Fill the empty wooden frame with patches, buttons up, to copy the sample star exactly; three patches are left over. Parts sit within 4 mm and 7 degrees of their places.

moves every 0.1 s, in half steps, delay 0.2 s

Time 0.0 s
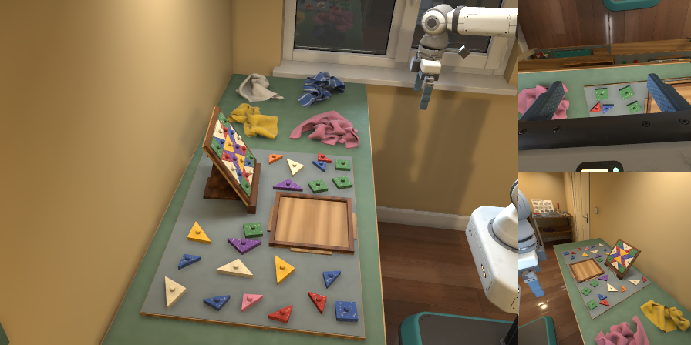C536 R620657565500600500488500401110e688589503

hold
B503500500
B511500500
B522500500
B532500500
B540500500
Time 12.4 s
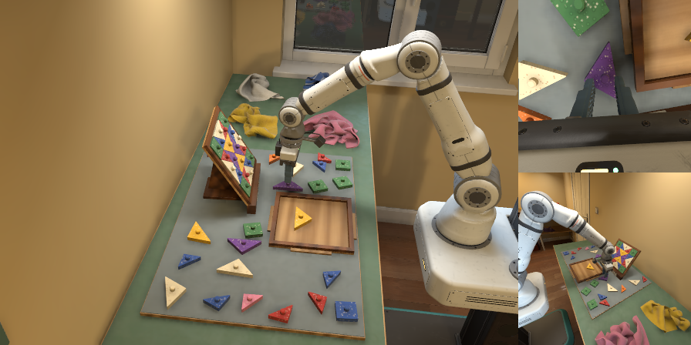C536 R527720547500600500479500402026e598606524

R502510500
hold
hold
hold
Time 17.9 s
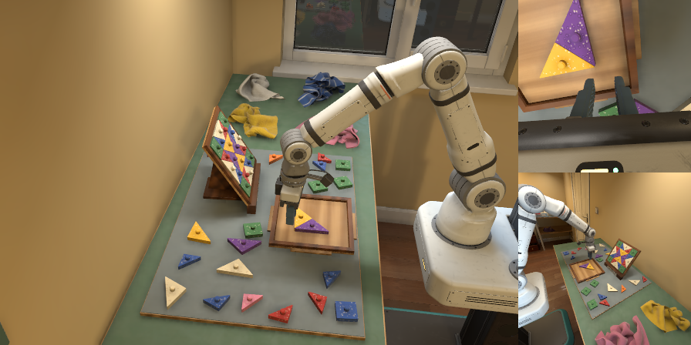C536 R524712491501600500478500403025e600603501

R412508469500498502500
R424514473
R443520481
R462524486
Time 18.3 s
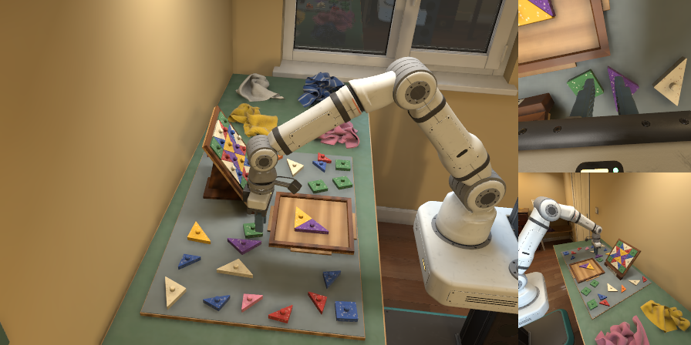C536 R503713484501600500478500402025e585614497

R481516492
hold
hold
hold
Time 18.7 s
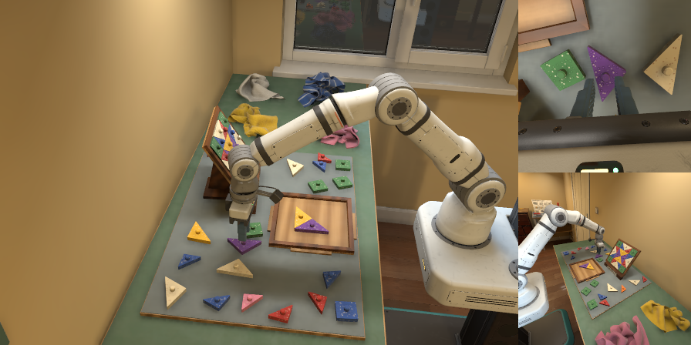C536 R494717481501600500479500402025e578621495

hold
R500518500
R500534500
R500532500
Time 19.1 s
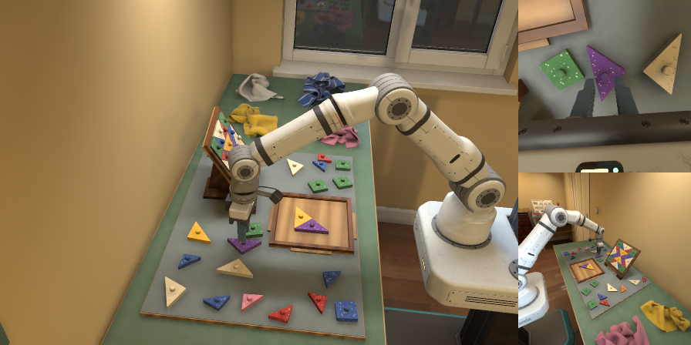C536 R494717481500600500479500402025e578621495

R500520500
R500510500
hold
hold
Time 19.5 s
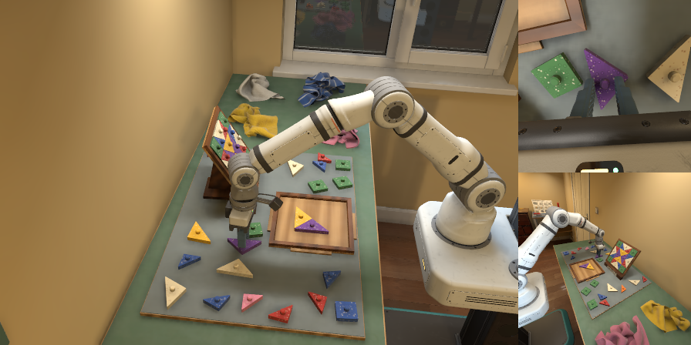C536 R494723481500600500479500402025e576623495

hold
hold
R500500500500500500483
hold
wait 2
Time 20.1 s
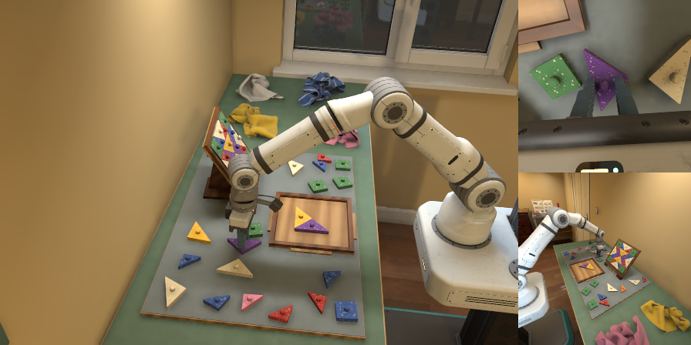C536 R494724481500600500479500402025e576623495

hold
hold
R500494500
R500474500500500500496
R504452501
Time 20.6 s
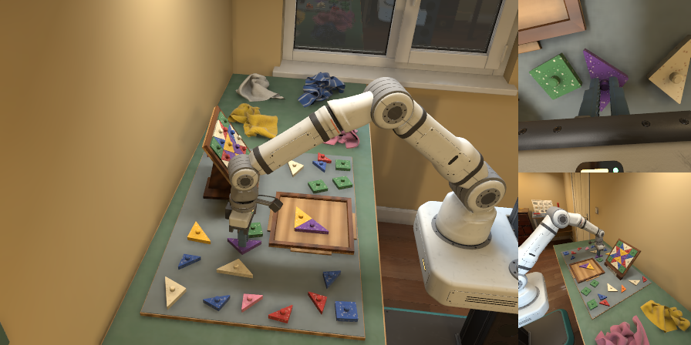C536 R494724481500600500479500402012e576623495

R518446512
R536454523
R556468537
R570482546
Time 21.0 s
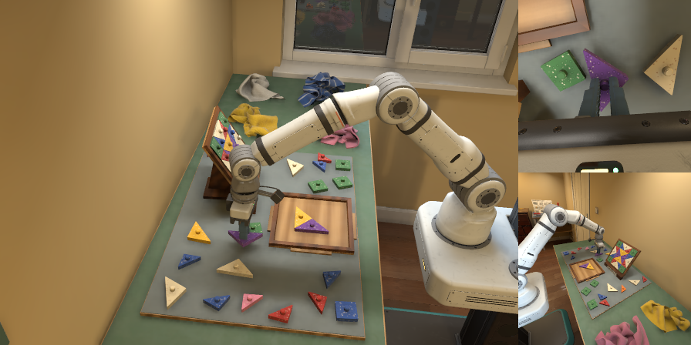C536 R496716481500600500479500402011e579619495

R579490554
R581494555
R583498555
R583500555502502498500
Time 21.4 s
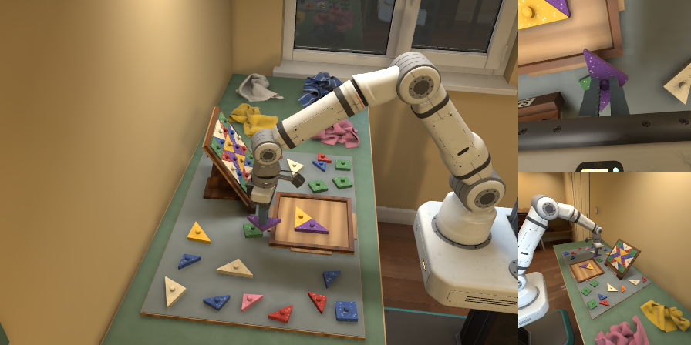C536 R510711491500600500479500402011e591609500

R583500557
R583500555
R577506552
R566512546
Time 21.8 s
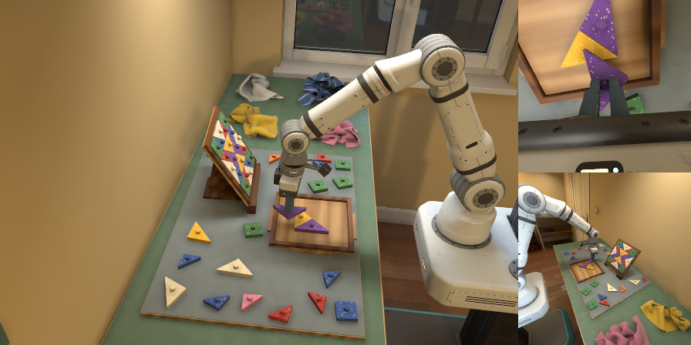C536 R527711503500600500478500402011e604600505

R548520534
R533524521
R517516509
hold
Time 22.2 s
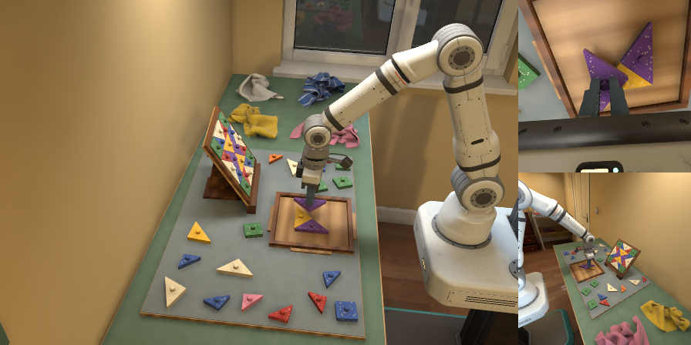C536 R542714513500600500478500403011e613596509

R502500502
hold
hold
hold
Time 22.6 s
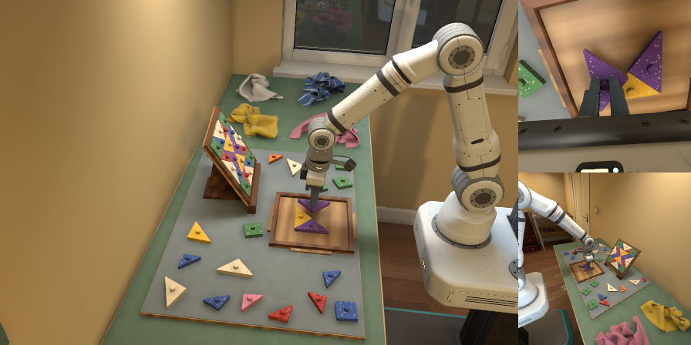C536 R544716515500600501478501402011e613596509

R498510500
R496522497498502500500
R496526497
R498522498
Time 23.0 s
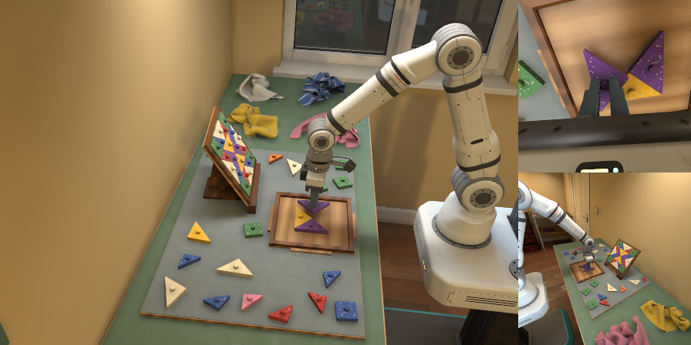C536 R544717515500600500478501403011e613597509

R498516498
R498512498
R500506500
hold
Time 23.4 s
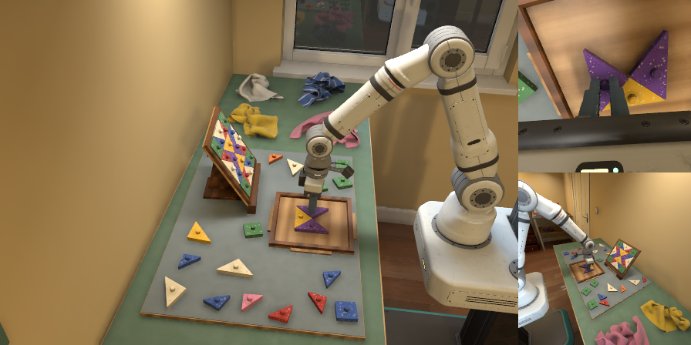C536 R543722514500600500477500403011e609598510

hold
hold
R500500500500500500514
hold
hold
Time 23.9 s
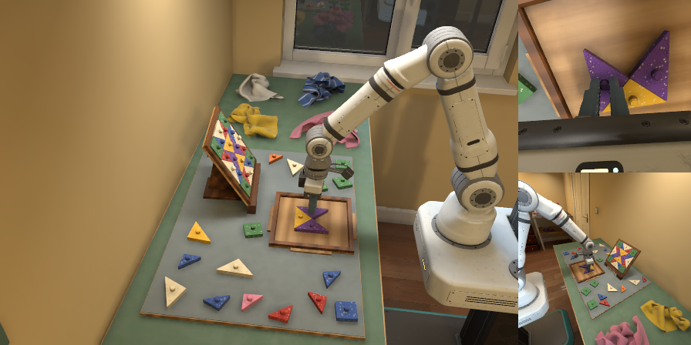C536 R543722514500600500477500403011e608598510

hold
R500490500
R500474500
R489460496502498500500
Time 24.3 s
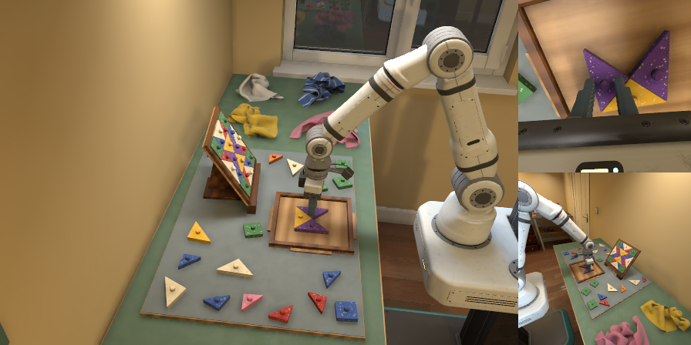C536 R543722514500600500477500403025e608598510

R470454486502494502500
R448462476500490502500
R429476468500486502500
R413488465501482504500
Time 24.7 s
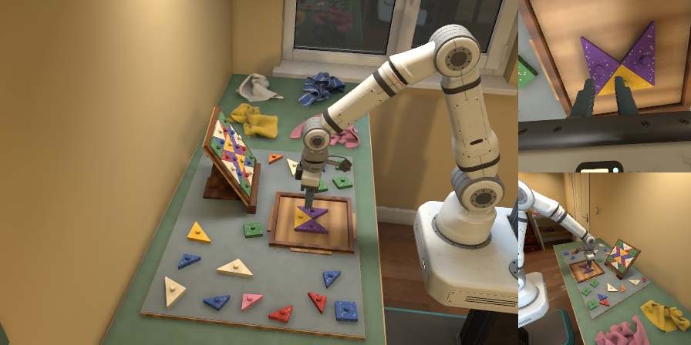C536 R539714512499600500480500402025e611597509

R406494461501480504500
R405498463499482504500
R403500465499482506500
R403500467501480506500
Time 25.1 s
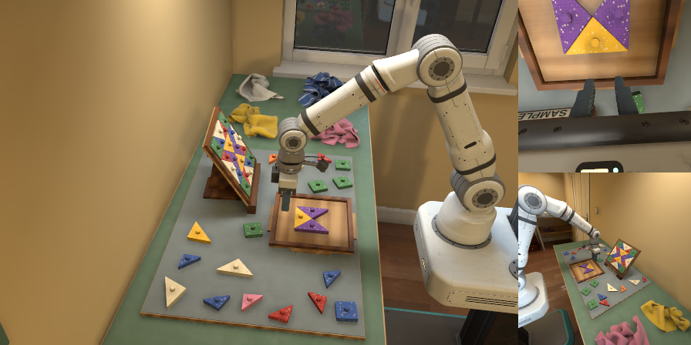C536 R520711504497600501493500400025e602602506

R403500467501480506500
R400500470499482506500
R399500474499482504500
R398502478499480504500
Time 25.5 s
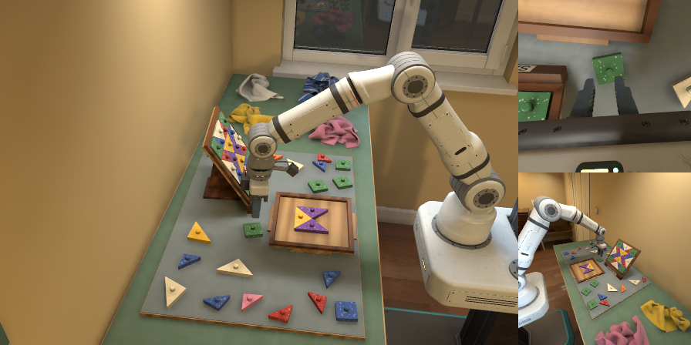C536 R499711496494600500507500400025e588611503

R398504480499480506500
R403506485499482506500
R411510489499484506500
R428518492499488506500
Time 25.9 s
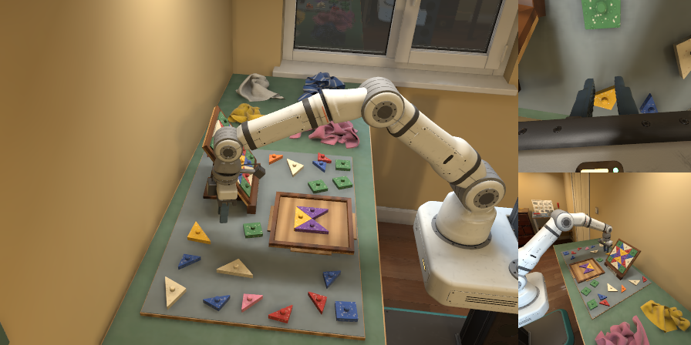C536 R477712491491600498522500402025e573626500

R449526498499492504500
R469522500500494502500
R486512499
hold
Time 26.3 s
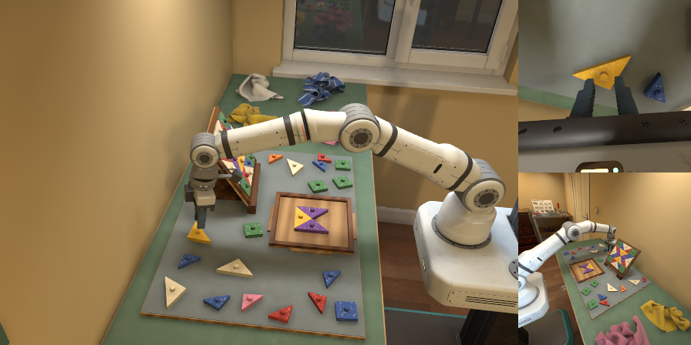C536 R463716490489599497530500405025e561643500

hold
hold
hold
R498516500
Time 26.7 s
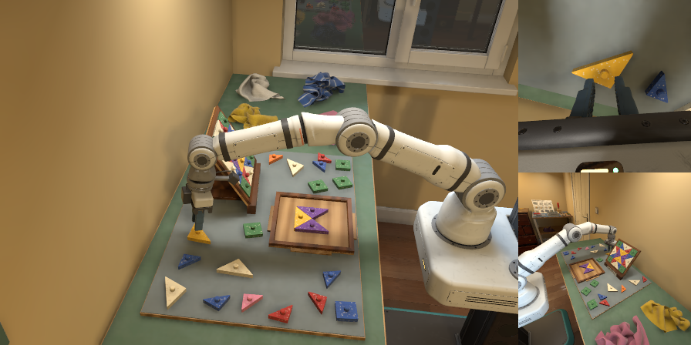C536 R462717490489599497531500405025e560646500

R498530500
R498532500
R500520500
R500510500
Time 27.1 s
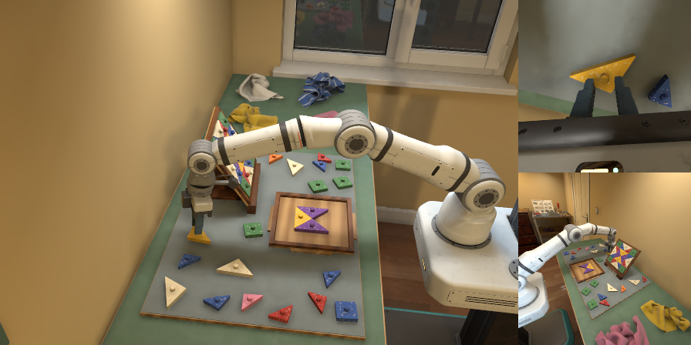C536 R461721490489599497531500405025e559647500

R500504500
hold
hold
hold
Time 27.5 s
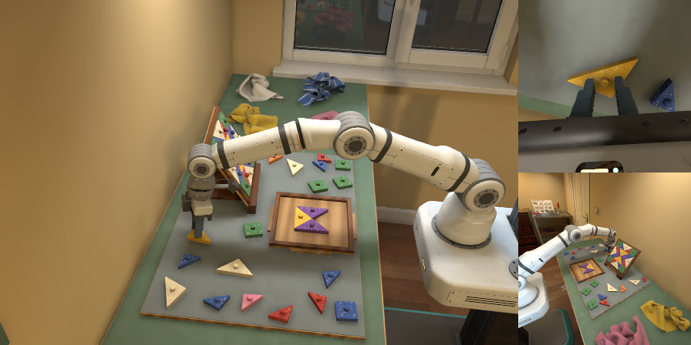C536 R461723490489599497531500405025e559648499

hold
R500500500500500500482
hold
hold
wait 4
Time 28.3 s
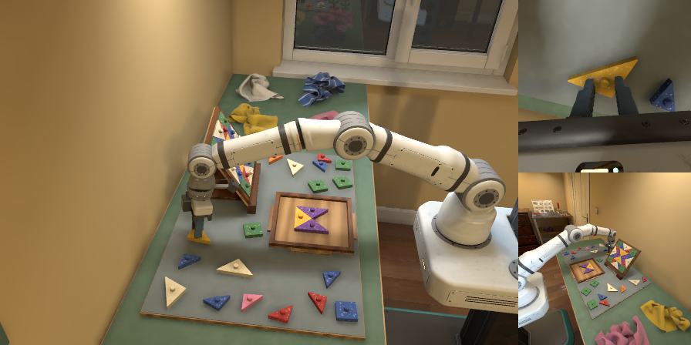C536 R461723490489599497531500405023e559648499

hold
R500484500
R500460500
R514448501500502500500
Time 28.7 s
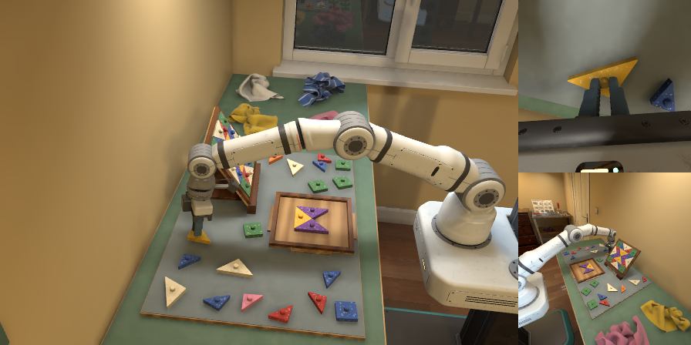C536 R461723490489599497531500405011e559648499

R536450505500508500500
R561460510500512500500
R583474514500516500500
R597486517500520500500
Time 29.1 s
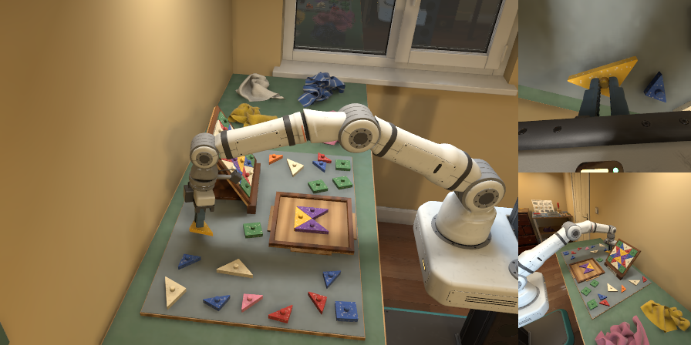C536 R464714490488599497528500404011e563641500

R605492516500522500500
R609496517500524498500
R611498518500524498500
R609500517500522498500
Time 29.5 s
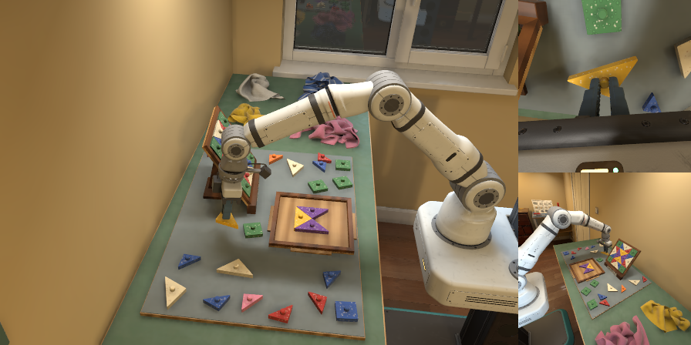C536 R484711494487599498514500401011e578620501

R609498517500522498500
R609498517500524498500
R609498517498524500500
R609500517498522500500
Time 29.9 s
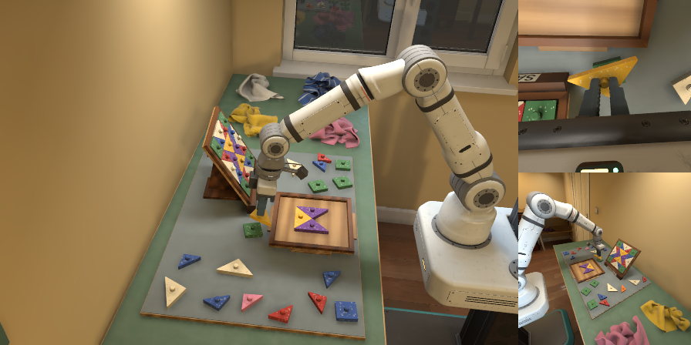C536 R508710498487599501497501400011e595606503

R608502519500522498500
R604504518500522498500
R595508515500520498500
R577514511500516498500
